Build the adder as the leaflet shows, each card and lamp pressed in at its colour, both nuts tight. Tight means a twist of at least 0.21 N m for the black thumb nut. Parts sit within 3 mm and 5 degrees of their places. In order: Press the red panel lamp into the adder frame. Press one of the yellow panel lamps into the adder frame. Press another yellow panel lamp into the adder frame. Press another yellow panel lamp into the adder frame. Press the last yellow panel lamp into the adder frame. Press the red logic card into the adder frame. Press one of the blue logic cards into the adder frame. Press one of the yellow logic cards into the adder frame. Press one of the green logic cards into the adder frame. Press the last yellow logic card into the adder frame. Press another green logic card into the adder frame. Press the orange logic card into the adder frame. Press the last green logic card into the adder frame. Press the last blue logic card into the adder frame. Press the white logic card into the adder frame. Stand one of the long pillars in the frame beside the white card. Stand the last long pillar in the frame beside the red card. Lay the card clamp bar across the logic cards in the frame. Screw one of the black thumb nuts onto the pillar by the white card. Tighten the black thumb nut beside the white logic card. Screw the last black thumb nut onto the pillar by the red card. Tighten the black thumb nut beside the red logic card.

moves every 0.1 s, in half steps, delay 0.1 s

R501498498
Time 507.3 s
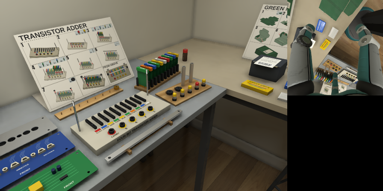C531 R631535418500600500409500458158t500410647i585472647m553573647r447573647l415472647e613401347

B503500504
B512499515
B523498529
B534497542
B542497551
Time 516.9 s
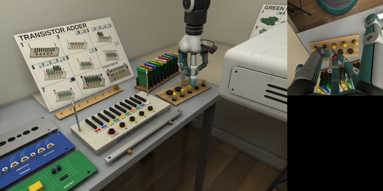C531 R535587433500600501411500545009t500488646i603466637m507510647r492510646l397466637e556434392

R421500423499512502500i494502504l506502504
R421500423499512502500i494502504l506502504
R420500425499512502500i494502504r510485489l506502504
R420500425499512502500
R419500422499512502500
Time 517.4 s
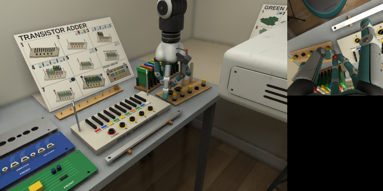C531 R513588413500600500416500555009t500488646i595469643m507510647r492511646l405469643e543433382

R419500422499512502500
R420500425500512500500
R421500426499512502500
R420500425499512502500
R421500423499512502500
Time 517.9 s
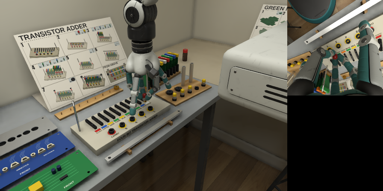C531 R491588393501600500423500564009t500488646i593470644m507510647r492511646l407470644e530434370

R420498425499510502500
R423500427499510502500
R434506436499510502500
R448514450499508502500
R471526472
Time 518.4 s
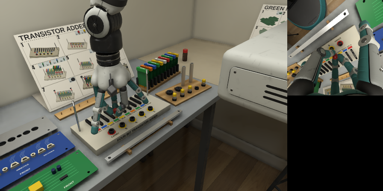C531 R473589377500600500429500570009t500488646i593470644m507510647r492511646l407470644e522438361

R490530490499502502500
R501520498
R503506500
hold
hold
hold
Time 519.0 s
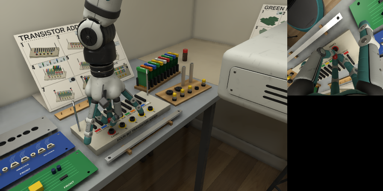C531 R470594374500600500430500571009t500488646i593470644m507510647r492511646l407470644e517443360

hold
hold
R503496503
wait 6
R503500500t500519488r511485488
R503502500
R503504500
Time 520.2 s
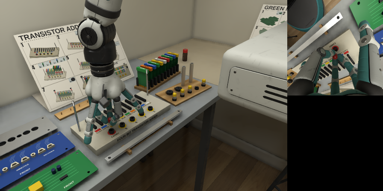C531 R470595374500600500430500571009t500488646i593470644m507510647r493510646l407470644e517443360

R501506498
R501508498
R501510498
R502510501
R502508501
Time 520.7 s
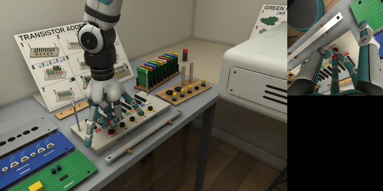C531 R470597374500600500430500571009t500488646i593470644m507510647r493510646l407470644e516445360

R503508500
R503508500
R503510500
R504514498
R504516498
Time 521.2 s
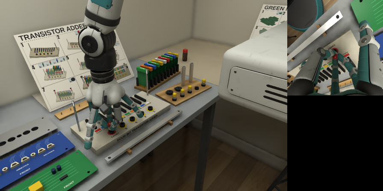C531 R469599374500600500430500571009t500488646i593470644m507510646r493510645l407470644e515446360

R506520499t500520487m488484488r510486490
R506524499
R507528501
R507530501
R507522501
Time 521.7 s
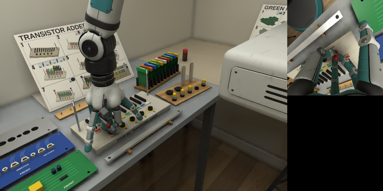C531 R469602374500600500430500571010t500487646i593470644m507511647r491510645l407470644e514447361

R507518498
R507520498
R507522498
hold
hold
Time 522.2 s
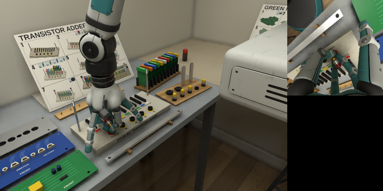C531 R469602374499600500430499571003t500491645i593470644m505507645r492508644l407470644e513448361

R507512498
R507504498
R507502498
hold
hold
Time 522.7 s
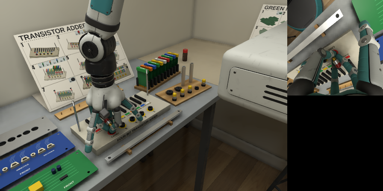C531 R469602374500600500430500571003t500491645i593470644m505507645r492508644l407470644e513448361

R507508498t500525479i501500499m486481482r515482483l499500499
R507514498t500531472m483476475r519477477
R507522498i500500499l500500499
R507530498i498500501l502500501
R507536498i497501501l503501501
R507540498t500531472i496501502r519477477l504501502
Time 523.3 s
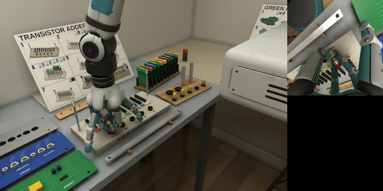C531 R469602374499600500430499571003t500491644i593470643m505507645r492508644l407470643e513448361

R507542498
R507540498
R507530498
R507520498
R507512498
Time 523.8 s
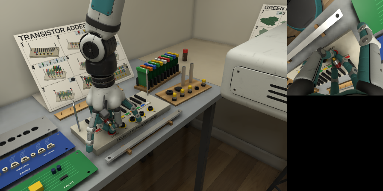C531 R469602374499600500430499571003t500490644i589471645m505506645r492508644l411471645e513448361

R507504498
R507502498
hold
hold
R507496498
R508492496
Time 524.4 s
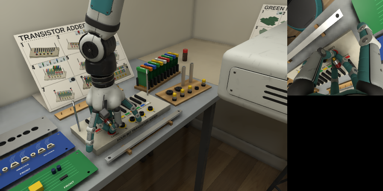C531 R469602374500600500430500571003t500490644i589471645m505506645r492508644l411471645e513448361

R510486498
R513482497
hold
Rt500519482
R503496500r518478477
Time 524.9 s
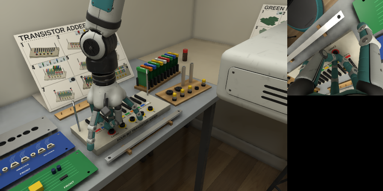C531 R470600374500600500430500571000t500501638i589471645m505507645r493507644l411471645e515446360

Rt500487509i523493484m501501502r499504503l477493484
Rt500490509m499499502r501501503
R503500500t500492508
R503498500t500498503i509497493m496495502r504498500l491497493
Rm496496502r503498501
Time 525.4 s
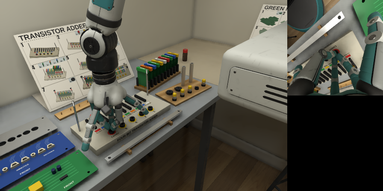C531 R470600374500600500430500571003t500491647i611464631m506507648r492508647l389464631e515446360

R502480501t500495500m502504498r499503499
R500456503500498500500t500491500m504508497r497506499
R492430509496492502500t500488500m505509495r495509498
R482414519493484502500t500488500m508513499r494511500
R472424531491476505500t500488500m508512500r493511500
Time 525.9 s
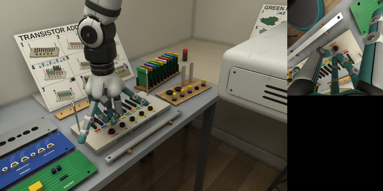C531 R469589375499600498427501568016t500482646i613463629m509512646r490513646l387463629e522438360

R463448539488470506500t500488501m508512501r493511501
R456484544486466504500t500488500m508511500r493510500
R453512545485466503500t500489500m508510500r493510500
R458536543486466501500
R460550540486466501500
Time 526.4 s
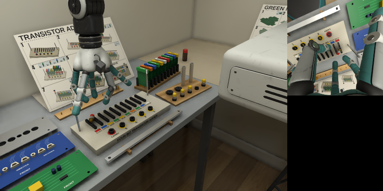C531 R458583386498599486411505545053t500465647i613463629m520528646r480527646l387463629e519445369

R470552530490474502500m501502500
R485542519494486501500
R497524507
hold
hold
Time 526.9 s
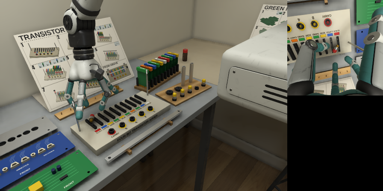C531 R452593391501598479405507529059t500462647i613463629m522530646r478530646l387463629e513456374

hold
hold
hold
Rt500499500i502499498m501501500r497504501l498499498
Ri496501504r496505501
Ri494502505r496505501
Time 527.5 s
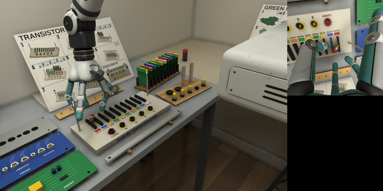C531 R452593391501598479405507530062t500462647i613463629m523531646r476533647l386463628e513456374

Ri494502505r496506501l498499498
Ri494502505r496506501
Ri494502505r496506501l498500498
Ri494502504r496506501l498500498
Ri494502504r496506500l498500498
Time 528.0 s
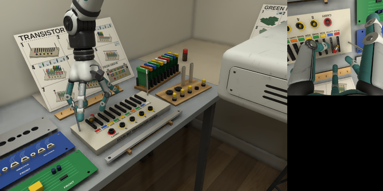C531 R452593391501598479405507530068t500462647i605466636m523531647r471540648l384462626e513456374

Ri494502504r496506500l498499498
Ri494502504r496506500
Ri494502504r496506500l498499498
Ri494502504r495506500
Ri494502504r495506500
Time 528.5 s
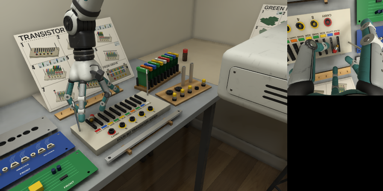C531 R452593391501598479405507530076t500462647i595469642m523531647r465549649l382462624e513456374

Ri493502503r495506500l498500498
Ri493502503r496506499
Ri493502503r496506499
Ri502499498r496505499
Ri493502503r496506499
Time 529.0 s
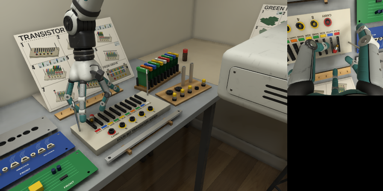C531 R452593391501598479405507530082t500462647i587472647m523531647r459557648l380462622e513456374

Ri493502503r496506499
Ri493503503r496506499
Ri493503502r496506498
Ri493503502r496506498
Ri493502502r496506498
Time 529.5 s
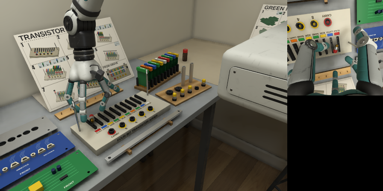C531 R452593391501598479405507530090t500462647i578475650m523531647r453566646l380462622e513456374

Ri493502502r495505498
Ri493502502r495505498
Ri493502502r496505497
Ri493502501r496506497
Ri493502501r496506497
